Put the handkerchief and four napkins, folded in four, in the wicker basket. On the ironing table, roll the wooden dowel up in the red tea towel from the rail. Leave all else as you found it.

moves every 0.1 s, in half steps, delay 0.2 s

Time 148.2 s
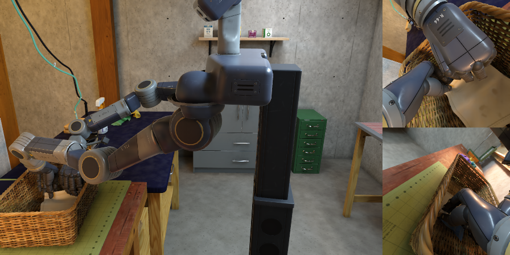C518 R398638488501600490505490401000t514537625i521550625m504550626r487548622l473548609e458559547 L374638487501599488505488401000t515461626i523450626m504451625r488453622l473451609e440584433

hold
hold
hold
R504498498 L504498496
R503498496
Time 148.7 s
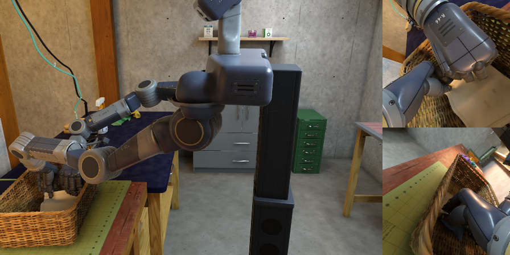C518 R398638488500600491505491401000t514537625i521550625m504550626r487548622l473548609e458559547 L374638487501599488505488401000t515461626i523450626m504451625r488453622l473451609e440584433

hold
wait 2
Rt502516495i499493497m500497498r500501500l499502500 Lt501482494i497508497m500501499r500498500l499498501
Rt501505497i500502499m500505499r500509501l498508501 Lt501494497i498498500m500494500r499491501l499492501
Rt501494499i500516502m500515500r500514501l499517501 Lt500508498i499487500m500485500r499483500l499485501
Rt501489500i500519501m500515500r500515500l500519500 Lt501512499i499488500m500484501r500482500l500483500
